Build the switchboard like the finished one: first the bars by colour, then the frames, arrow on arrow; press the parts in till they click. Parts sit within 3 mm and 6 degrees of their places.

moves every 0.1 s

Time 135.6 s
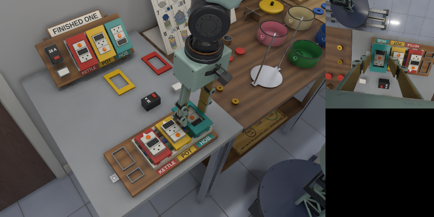C552 R527664372500600500420500440069e573471365

hold
hold
R500502500
R500503500501500500500
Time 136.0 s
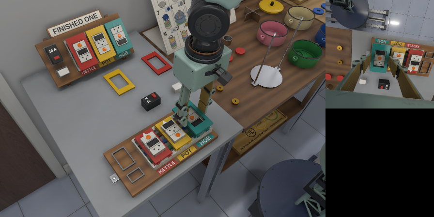C552 R527665372500600500420500440069e573471365

R500504500
R500504500
R499504500
R499504500
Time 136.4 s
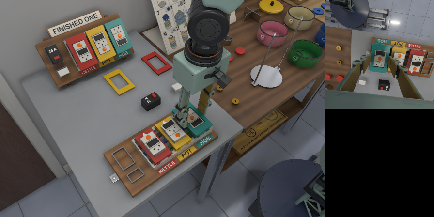C552 R527666372500600500420500440069e571472365

R500503500
hold
hold
hold
R500505500
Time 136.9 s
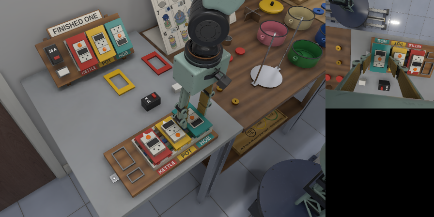C552 R527667372500600500420500440069e571473365

R500511500
R500513500
R500514500
R500515500
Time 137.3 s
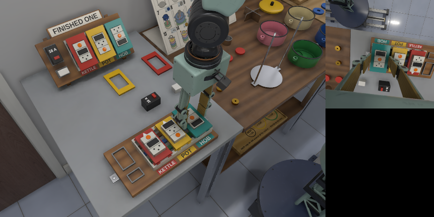C552 R527668372500600500420500440069e570474365

R500514500
R500509500
R500504500
R500502500
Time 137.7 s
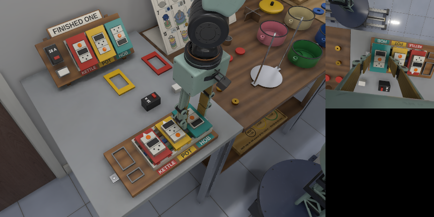C552 R527668372500600500420500440069e570474365

hold
hold
R500500500
hold
hold
hold
R500500500500500500510
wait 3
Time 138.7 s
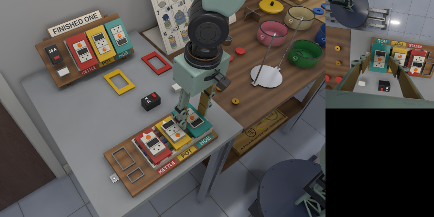C552 R527668372500600500420500440079e570474365

hold
hold
R500498500
R500492500
R497486507
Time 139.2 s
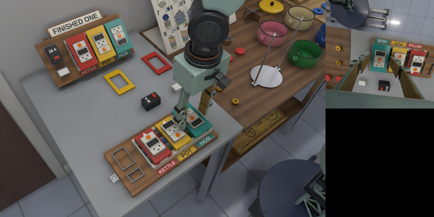C552 R527667372500600500420500440079e571473365

R491484524
R484487541500500500503
R481494551
R479499554
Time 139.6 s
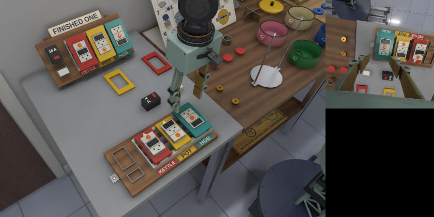C552 R522661386500600500420500440082e574472374

R479503556
R479505556
R479507556501500501500
R478508556
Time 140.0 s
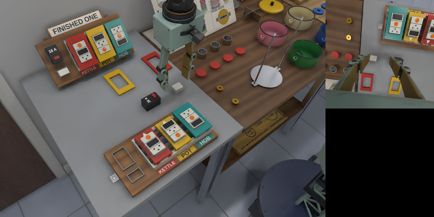C552 R513663410501600499420500440082e571478388

R479508556
R479510556
R479512555
R480513552
